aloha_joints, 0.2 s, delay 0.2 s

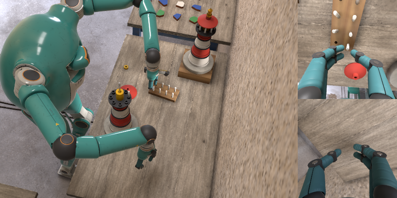R joints 87 67 -80 86 94 -78 -31, 530 -307 133, 0 0 -100, 37 93 0, 30, tips 0 -24 145, 12 23 146, -12 23 147. L joints 92 53 -93 102 -97 70 -20, 460 158 65, 4 6 -100, -1 -100 -6, 15, tips 0 17 146, 12 -16 147, -12 -16 146. Torso joints 467. Base. Camera 633 -941 1504, -10 57 -82, 97 23 4
[1.608, 0.925, -1.621, 1.788, -1.694, 1.222, -0.347, 0.12, 0.000, 0.017, 0.146, 0.012, -0.016, 0.147, -0.012, -0.016, 0.146, 1.523, 1.177, -1.397, 1.502, 1.640, -1.357, -0.543, 0.23, 0.000, -0.024, 0.145, 0.012, 0.023, 0.146, -0.012, 0.023, 0.147, 0.467, 0.000, 0.000, 0.000]

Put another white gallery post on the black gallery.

[1.602, 0.909, -1.651, 1.776, -1.714, 1.192, -0.327, 0.08, 0.000, 0.014, 0.145, 0.012, -0.013, 0.147, -0.012, -0.013, 0.146, 1.522, 1.176, -1.398, 1.500, 1.640, -1.356, -0.544, 0.23, 0.000, -0.024, 0.145, 0.012, 0.023, 0.146, -0.012, 0.023, 0.147, 0.467, 0.000, 0.000, 0.000]
